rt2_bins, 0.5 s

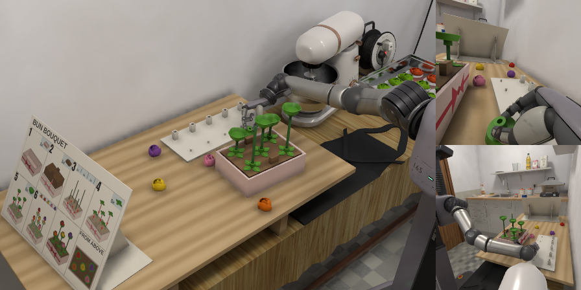R 279 -591 154, 40 58 -71, 91 -36 21, 5, tips 13 27 105, 13 52 105, 5 37 55, -8 34 50. Base. Camera 1021 687 1167, -35 -72 -59, -91 42 2

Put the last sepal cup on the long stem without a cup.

0 132 127 165 119 138 122 255 129 125 129 128 129 129 128 128 129 128 129 128 128 128 128
